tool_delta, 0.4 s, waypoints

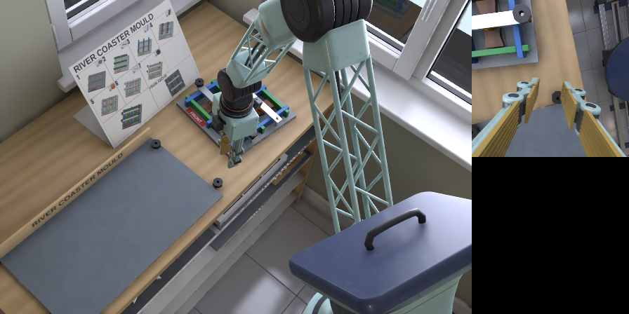R 105 1379 932, 1 100 2, 46 1 -89, 41. Camera 2289, 8 83 56, 100 -9 0

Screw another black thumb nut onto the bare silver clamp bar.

R457525533499498487500
